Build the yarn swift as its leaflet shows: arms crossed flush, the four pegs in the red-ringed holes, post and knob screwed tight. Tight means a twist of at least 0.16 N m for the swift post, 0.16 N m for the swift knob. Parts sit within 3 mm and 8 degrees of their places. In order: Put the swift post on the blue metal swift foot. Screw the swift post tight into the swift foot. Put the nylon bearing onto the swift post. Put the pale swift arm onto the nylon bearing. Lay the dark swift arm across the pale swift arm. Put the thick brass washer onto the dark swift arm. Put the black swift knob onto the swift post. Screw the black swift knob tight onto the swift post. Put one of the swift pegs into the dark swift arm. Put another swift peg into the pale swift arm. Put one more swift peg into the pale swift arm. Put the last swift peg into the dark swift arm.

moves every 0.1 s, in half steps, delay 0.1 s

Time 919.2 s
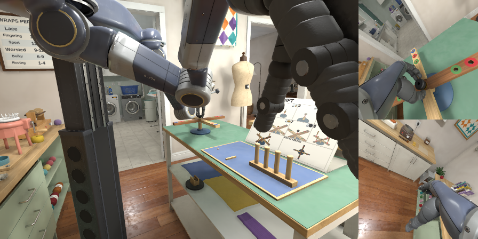C513 R519513276502600500514500401096t515488623i521606624m504606625r487607622l472604602e505506364 L533564552501600500563500423035t515478624i524428626m506428625r490459564l478461559e506537470

L497498498499398502500
L496496500499406502500
L497496498499442502500
L497496498500480500500
hold
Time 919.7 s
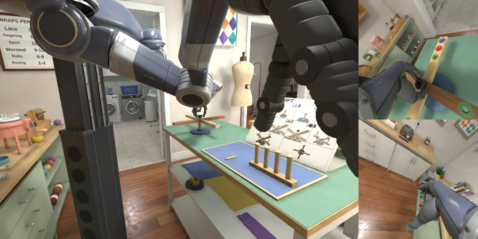C513 R519512277502600500514500401096t515488623i521606624m504606625r487607622l472604602e505506364 L533564552500600500597500476035t515478624i524428626m506428625r490459566l479461560e517523480

L497496498500500500500
hold
hold
hold
L498498499
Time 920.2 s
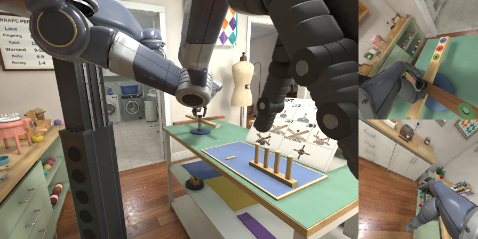C513 R519512277502600500514500401096t515488623i521606624m504606625r487607622l472604602e505506364 L533564552499600500597501476035t515478624i524428626m506428625r490459566l479461560e517523480

Lt500495500i500506500m500504500
L498498499501502498500
L498498499501506498500t500495500i500506500m500504500
L498498496500508500500t500498500i500504500m500504500
L498500496500520500500t500494499i499504499m500502500
L498500499500538500500t501483495i498509497m500507497r500500498l500500498
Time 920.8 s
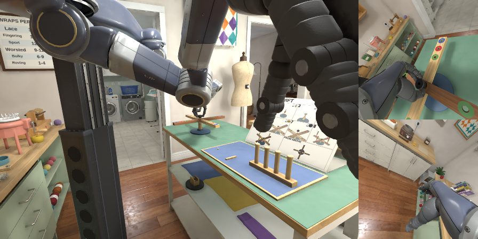C513 R518512276502600500514500401096t515488623i521606624m504606625r487607622l472604602e505506364 L533564552500600500596500471027t516475625i524433626m506433625r490459566l479461560e516525478

L498498499500562500500t502473490i498514495m499510495r500500497l501500497
L498498499500586500500t501477492i498513496m500509496
L497498498500600500500t501478493m500510497r500500497l501499497
L497498498501604498500r500500497
L497498498501604498500t501479493m500509497l500500498
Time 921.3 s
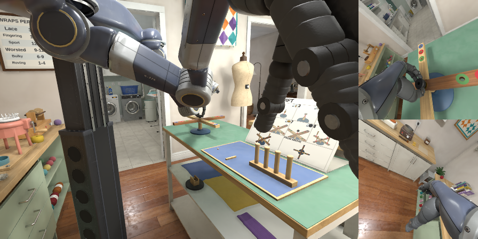C513 R519513276502600500514500401096t515488623i521606624m504606625r487607622l472604602e505506364 L533564552500600500553500415023t516472624i524434625m506433625r490460562l479461556e502540467

L498498499500604500500t501481494i499512497r500500497l500500498
L498498499500604500500t500482495i499511497m500508497l500500498
L498498499500604500500t500483495r500499497l500499498
L498498499500604500500t500484495i498510497m500507497l500499498
L498498499501604498500t501484496i498509498m500506498r500499498
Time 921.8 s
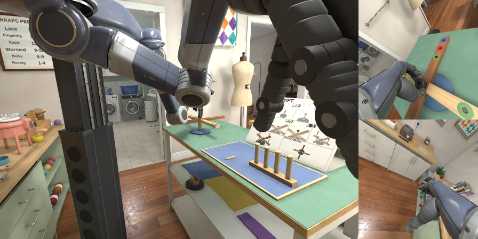C513 R518512276502600500514500401096t515488623i521606624m504606625r487607622l472604602e505506364 L533564552499600500459499409024t515473624i524435625m506434625r490459558l479460553e491545467

L498498499501604498500t501485496r500499499l500499499
L498498499501604498500t501484496l500499499
L498498499498604499500t501484496r500499499
L498498499498606499500
L498498499500582500500t501485496i499508497m500505498r499499499
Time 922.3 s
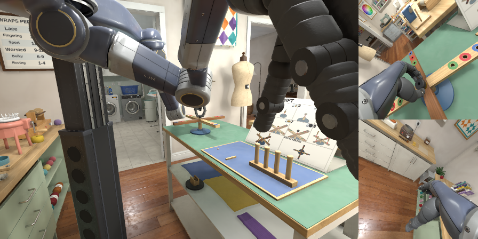C513 R518513276502600500514500401096t515488623i521606624m504606625r487607622l472604602e505506364 L533564552500600500402500482024t515473624i524435626m506434625r490458556l478458551e491538484

L497496498500540500500i499507498
L498496496t500486497m500504499
Lt500485496i498508498
Li498509498m499505498
Lt500490497i499506498m500504498
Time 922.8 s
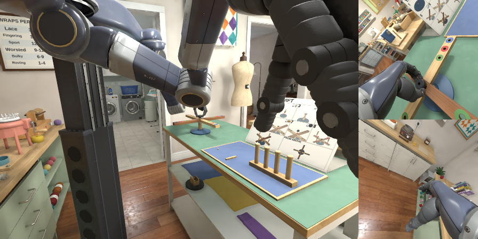C513 R519512276502600500514500401096t515488623i521606624m504606625r487607622l472604602e505506364 L533564552500600500400500510024t515473624i524434626m506434625r490457556l478458551e491535488

Lm500503499
L499498497
Lt500488497i499507498m500504499
Lt501485496i499508498m500505498
Lt501484496
hold
Lt501488497i499506499m500504499
L498498496500494500500t500496500i500502500m500501500
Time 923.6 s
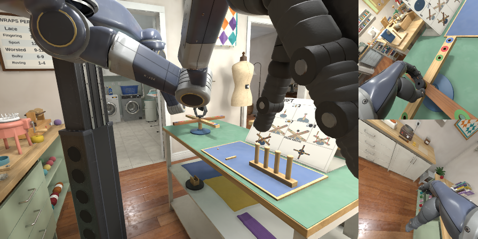C513 R518512277502600500514500401096t515488623i521606624m504606625r487607622l472604602e505506364 L533564552500600500400500509024t515474624i524435625m506434625r490457556l478458551e491535488

L498498496500484500500t500501500i500499500m500499500
L498500499500462500500t500502500i500498500m500498500
L498500499500438500500t501503500i500496500m500497500
L498500496501418498500m500497500
L497498498501404498500t501502500
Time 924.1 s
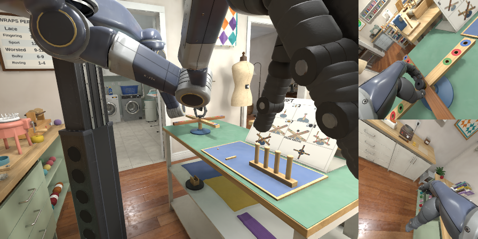C513 R518513276502600500514500401096t515488623i521606624m504606625r487607622l472604602e505506364 L533564552500600500406500465031t515477625i524431626m506431625r490457556l478458551e490542478

L498498499500398500500t500501500i500497500r500501502l500501501
L498498499500398500500m500499500r500502506l501502505
L498498499502400501500i499498500r500500505l500501504e502510464
L497498501502400501500r500501503l500501503
L497498501500398500500r500500502l500500502
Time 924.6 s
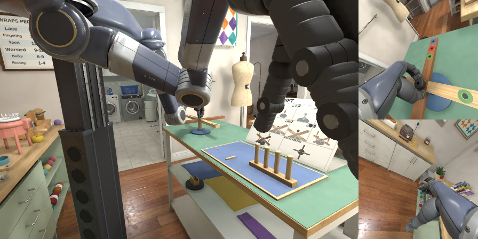C513 R518513276502600500514500401096t515488623i521606624m504606625r487607622l472604602e505506364 L533564552500600500473500404035t515478625i524428626m506429625r490459561l478460555e491546465

L500498500500398500500r500500502
L500498500501398503500r500500502l501500502
L498498499499398502500r500500502
L498498499499398502500r500500502l501500502
L498496499499398502500r500500502
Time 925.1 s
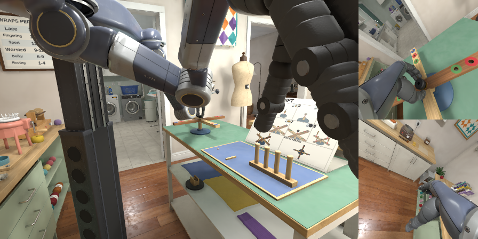C513 R519513276502600500514500401096t515488623i521606624m504606625r487607622l472604602e505506364 L533564552501600500563500423035t515478625i523428626m506429625r490459564l478460558e506537469

L498496499499398502500
L497496498500406500500r500501501l500501501
L497496498500442500500
L497496498500478500500r500501501
L497498498500496500500
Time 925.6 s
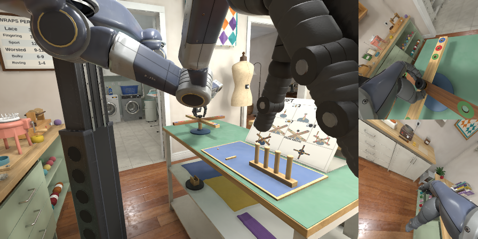C513 R519512277502600500514500401096t515488623i521606624m504606625r487607622l472604602e505506364 L533564552500600500597500477035t515478625i523428626m506429625r490460566l478461560e517523480

hold
Lt500495500i500505500m500503501
L498498499500502500500t500494500i500506500m500504501
L498498499500504500500i500506500m500505500
L498498499500508500500t500499500i500502500m500501500
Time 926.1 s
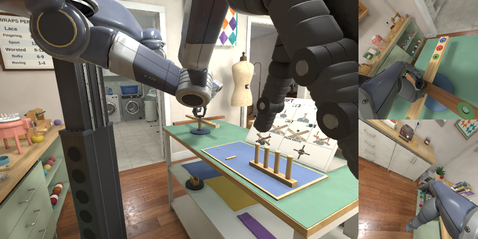C513 R519512276502600500514500401096t515488623i521606624m504606625r487607622l472604602e505506364 L533564552499600500597501476027t515475625i524432626m506432626r490460566l478461560e517523480

L498498499500512500500t501488497i499507498m500505498r500500499l501499499
L498498499500528500500t502478493i499512496m500510496r500500497l501500497
L497498498501550498500t502476492i499513496m500511495
L497498498501574498500m500511496r500500497l501500497
L498498499500594500500t502479493r500500497l501499497
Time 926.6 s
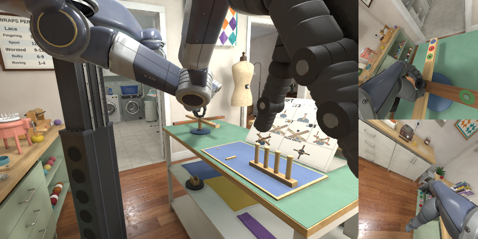C513 R519513276502600500514500401096t515488623i521606624m504606625r487607622l472604602e505506364 L533564552500600500581500442024t515472624i524434625m506433625r490460563l479461557e511532473

L498498499500602500500t502479494m499510497
L498498499500604500500t502480494r500500497l500500498
L498498499500604500500t502481495i498511497m500509497r500499497l500500498
L498498499500604500500t502483495i498510497m500508497l500500498
L499498497500604500500t502484495r500499498l500499498e449520501
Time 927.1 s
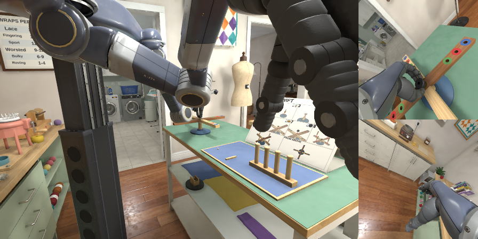C513 R518512277502600500514500401096t515488623i521606624m504606625r487607622l472604602e505506364 L533564552500600500498500400024t515473624i524434625m506434625r490460559l479460553e495544465

L499498497501604498500t502484496i498509498m500507498r500499498
L499498497499606497500t502485496l500499499
L499498497500606500500r500499499l500499499
L499498497500604500500r500499499
L499498497499604497500
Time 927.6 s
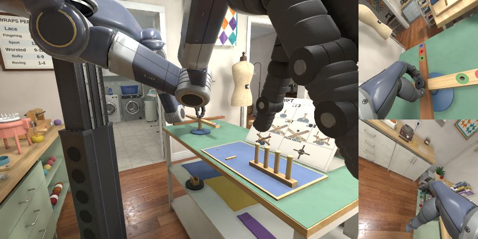C513 R518512277502600500514500401096t515488623i521606624m504606625r487607622l472604602e505506364 L533564552499600500416499446024t515473624i523434626m506433625r490458557l478459551e490544474

L499498497499606497500i499508498m500506498r499499499
L499496497501598498500t502486496
L498496496500560500500
L498496496500522500500
hold
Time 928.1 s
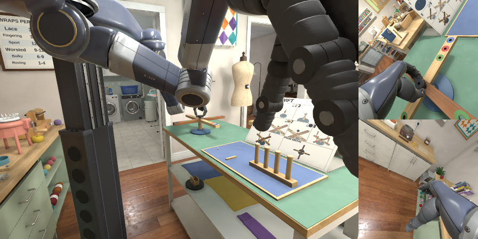C513 R519512277502600500514500401096t515488623i521606624m504606625r487607622l472604602e506506364 L533564552500600500400500510025t515474624i523434626m506434625r490458556l478459551e490536488

Lt501484496
Lt501487497i500506498m500505498
L498498496500494500500t501496499i500502499m500502499
L499498497500484500500t501501500i500499500m500499500
L499498497500460500500t501502500i499498500m500498500
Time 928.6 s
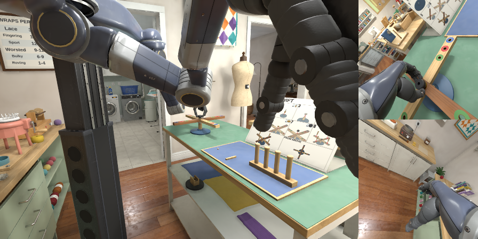C513 R518512277502600500514500401096t515488623i521606624m504606625r487607622l472604602e506506364 L533564552500600500400500505027t514475624i524434625m506433625r490458556l478459551e490536487

L498498496500434500500t501503500i500496500m500497500
L497500498500414500500t501503500i500495500m500496500
L498498499500404500500t500503500
L497498501500400500500t500501500m500498500r500500503l500500503
L497498501502398501500r500501504l500501503
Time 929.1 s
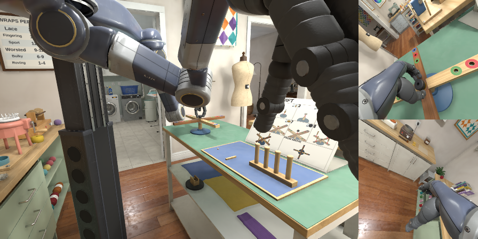C513 R518513276502600500514500401096t515488623i521606624m504606625r487607622l472604602e505506364 L533564552500600499425499433035t515479624i523428625m506429625r490458557l478459552e489545471

L498498499502398501500t500499500r500502507l501502506
L498498499502398501500r500501504
L497498501502398501500r500499503l500500503
L497498501502398501500r500500502l500500502
L498498499502398501500r500501503
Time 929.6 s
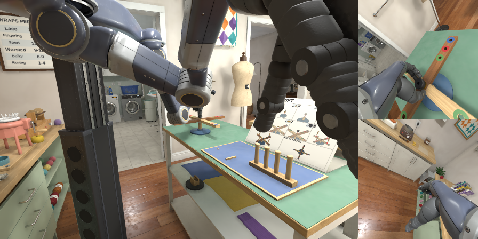C513 R518513276502600500514500401096t515488623i521606624m504606625r487607622l472604602e505506364 L533564552501600500511500401035t515478624i523428625m506428625r490459563l478460558e496544465

L498498499499398502500
L497496501499398502500l501500501
L497496501499398502500
L497498498499398502500
L497496498499406502500
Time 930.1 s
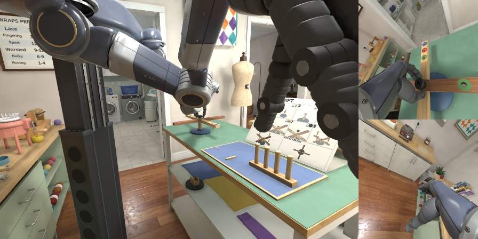C513 R519513276502600500514500401096t515488623i521606624m504606625r487607622l472604602e505506364 L533565552500600500588500452035t515478624i523428625m506428625r490460566l479461559e514529474

L498494499502442501500
L497496498502480501500
hold
hold
Lt500496500i500505500m500505500
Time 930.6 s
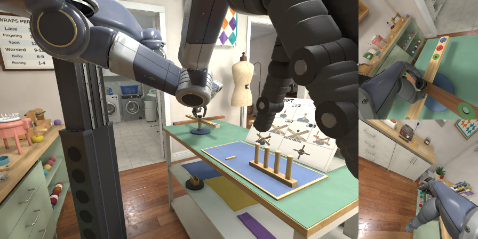C513 R518513276502600500514500401096t515488623i521606624m504606625r487607622l472604602e505506364 L533564552499600501597501476035t515478624i523428625m506428625r490460566l479461559e517523479

L498498499498504499500t500495500
L497498501498508499500t500495500i500505500m500505500
L498498499500512500500t500496500i500501500m500504500
L498498499501528498500t500494499i500504499m500503499
L498498499501550498500t501484495i499509497m500507496r500500497l500500498
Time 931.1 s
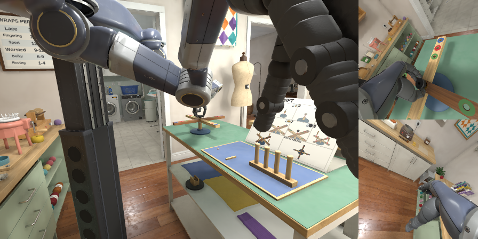C513 R518512276502600500514500401096t515488623i521606624m504606625r487607622l472604602e505506364 L533564552500600500594500465026t515474625i524432626m506434626r490460566l479461559e516526477

L498500499500574500500t502475491i498514496m500511495
L498498499500594500500t502478493i499512497m500510496l501500497
L498498499500602500500t502478493i499513497m500511497r500500497
L498498499501604498500m500511496l501499498
L498498499501604498500t502479493m500510496r500500497l500500498e430542478
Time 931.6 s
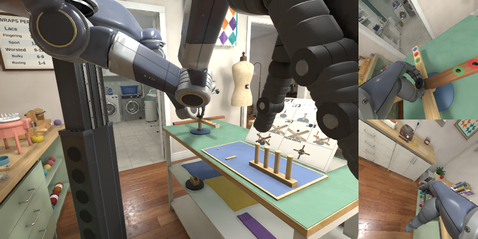C513 R518512276502600500514500401096t515488623i521606624m504606625r487607622l472604602e505506364 L533564552500600500536500407024t515472624i524433626m506434625r490460562l479460556e501541466

L501498498500604500500t502481494i498511497m500509496r500500497l500500498
L501498498500604500500t502482495i498510497m500508497l500500498
L499498497501604498500t502483495r500499497l500499498
L499498497501606498500t502484495i498509497l500499498
L500498496500606500500t501485496m500507498
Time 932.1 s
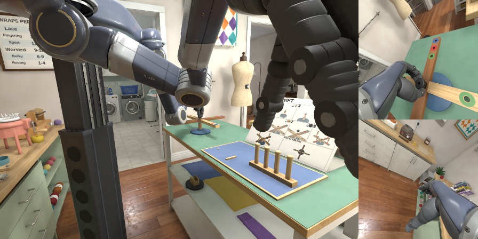C513 R518512277502600500514500401096t515488623i521606624m504606625r487607622l472604602e505506364 L532564552500600500443500418024t515473624i524433625m506434625r490459558l478459552e490545467

L500498496498604499500i499509498r500499499l500499499
L500498496498604499500t502483495i499510497m500508497l500499499
L500498496499606497500
L500496496499598497500t503482495r500499499
L499496495501562498500
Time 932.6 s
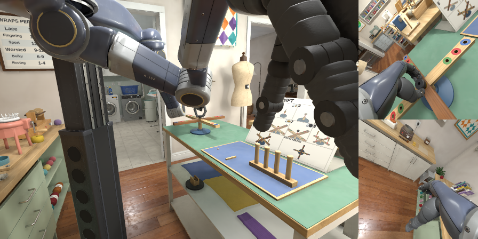C513 R518512277502600500514500401096t515488623i521606624m504606625r487607622l472604602e506506364 L533564552500600500400500500024t515474624i524434625m506435625r490458557l478458551e491537486

Lt503480494i499509498r500499499
hold
hold
L499498495500494500500t502485496i499507498m500506498
L499498495500484500500t501495499i500502499m500502499
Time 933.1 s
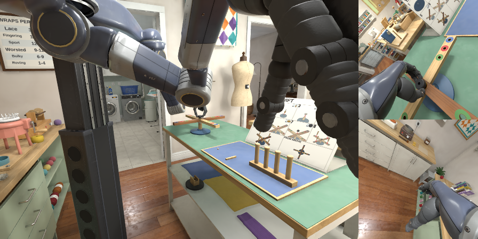C513 R519512277502600500514500401096t515488623i521606624m504606625r487607622l472604602e506506364 L533564552501600500400501509024t515474624i524434625m506435625r490458556l478458551e491536488

L499498495499460502500t500501500i500499500m500499500
L498498496497434501500t501502500i500498500m500498500
L498498496500412500500t502503500i500496500m500497500
L498500496502400501500t502503500i500496500m500497500
L497500498502394501500
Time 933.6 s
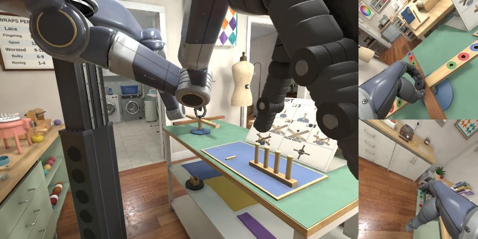C513 R518513276502600500514500401096t515488623i521606624m504606625r487607622l472604602e505506364 L533564551500600499414499448032t515477624i524430625m506431625r490458556l478458551e490543474

L497498501500394500500t500501500
L497498501501394498500
L497498501502394501500m500501499
L497496501502394501500m500500499r500501501l500500501
L497496501502394501500
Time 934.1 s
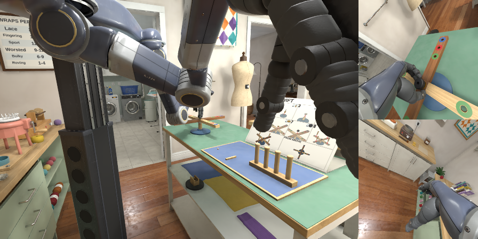C513 R518512276502600500514500401096t515488623i521606624m504606625r487607622l472604602e505506364 L533565552501600499496499400034t515479624i524429625m506430625r490458556l478458551e494545465

L497496501502394501500m500499500r500500501
L497496501501394503500r500501502l501502502
L497496498501394503500r500500503l501502502e568446542
L497496498501394503500r500501504l500501502
L496496500501394503500l500501505
